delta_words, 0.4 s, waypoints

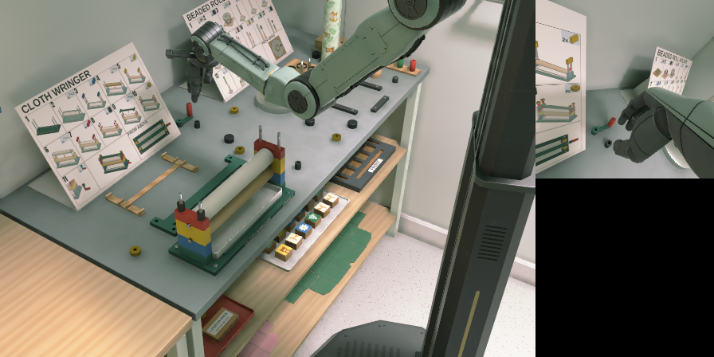R -215 988 1672, -13 99 -2, -10 1 100, 30, tips 19 32 149, 31 81 150, 8 80 150, -13 48 80. Base. Camera 1119, 0 62 79, 100 0 0

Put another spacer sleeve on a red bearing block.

R down 75 away 12 cw 12 tipleft 1 close 1t500500500i500501500r500500500 B500500500
